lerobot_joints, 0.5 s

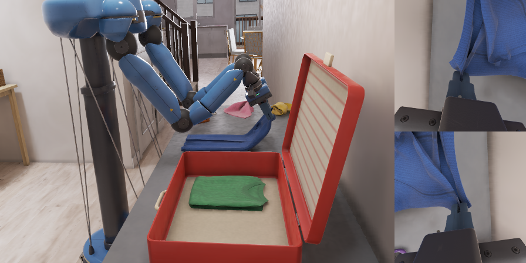R joints -17 28 106 -8 -107 -77, 621 -84 156, 46 0 -89, 89 0 46, 3. L joints -18 28 105 -9 -106 -77, 621 75 154, 47 1 -89, -89 1 -47, 4. Torso joints 602. Base. Camera 504 -1488 574, -12 94 -32, 99 11 -4
{"right_j1.pos": -16.8, "right_j2.pos": 27.8, "right_j3.pos": 105.8, "right_j4.pos": -8.3, "right_j5.pos": -106.9, "right_j6.pos": -77.3, "right_grip.pos": 3, "left_j1.pos": -17.9, "left_j2.pos": 27.9, "left_j3.pos": 105.1, "left_j4.pos": -8.9, "left_j5.pos": -106.3, "left_j6.pos": -77.2, "left_grip.pos": 4, "t1.pos": 601.7, "forward.pos": 0.0, "left.pos": 0.0, "turn_left.pos": 0.0}

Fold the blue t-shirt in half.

{"right_j1.pos": -18.7, "right_j2.pos": 23.0, "right_j3.pos": 114.7, "right_j4.pos": -10.9, "right_j5.pos": -105.6, "right_j6.pos": -77.1, "right_grip.pos": 1, "left_j1.pos": -19.3, "left_j2.pos": 23.1, "left_j3.pos": 114.3, "left_j4.pos": -10.6, "left_j5.pos": -105.3, "left_j6.pos": -76.9, "left_grip.pos": 2, "t1.pos": 601.8, "forward.pos": 0.0, "left.pos": 0.0, "turn_left.pos": 0.0}
